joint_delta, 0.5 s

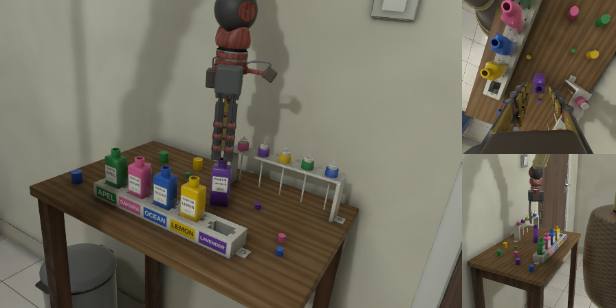R joints 12 35 30 83 1 32 -146, 629 -122 143, 0 0 -100, 72 69 0, 46. Torso joints 400. Base. Camera 110 -671 433, 65 66 -38, 73 -68 9

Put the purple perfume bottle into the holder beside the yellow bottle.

R499531508482500478526500 B500500500
